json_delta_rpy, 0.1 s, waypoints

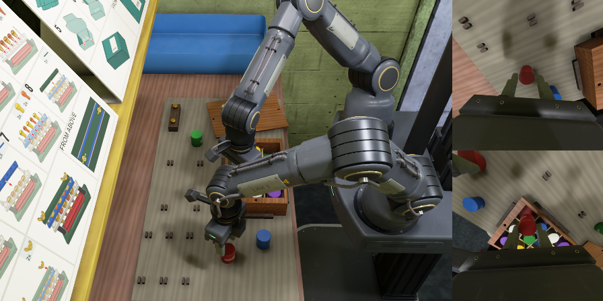R 438 74 124, 0 0 -100, 71 -70 0, 35. L 468 249 81, 0 0 -100, -50 -87 0, 41. Base. Camera 453 840 1050, 2 -68 -73, -100 -2 0

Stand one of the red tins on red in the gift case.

{"right": {"position": {"x": 1.0, "y": 0.7, "z": -3.7}, "rotation": {"roll": 0.0, "pitch": 0.1, "yaw": -0.6}, "grip": 0.01}, "left": {"position": {"x": -0.2, "y": 1.7, "z": -7.9}, "rotation": {"roll": 0.0, "pitch": 0.3, "yaw": 0.1}}, "base": {"forward": 0.4, "left": 0.4, "turn_left": 0.0}}
